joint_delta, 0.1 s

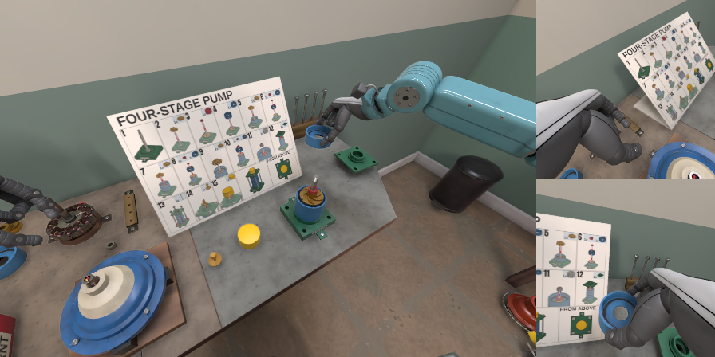R joints 91 62 -74 101 74 -52 61, 612 -250 174, 8 49 -87, 99 -15 0, 45, tips 15 11 124, 15 97 126, 6 45 62. L joints 19 134 -19 136 112 -14 40, 419 300 202, 0 -35 -94, -100 0 0, 19, tips 15 -23 124, 15 -70 125, 7 -43 74. Torso joints 227. Base. Camera 181 -16 482, 68 -14 -72, -20 -98 0

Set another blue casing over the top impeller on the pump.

R513534525566583475427485t501515498i500488502m500500501 L500501500500500500500500t500501500i500500500m500500500 B500500500
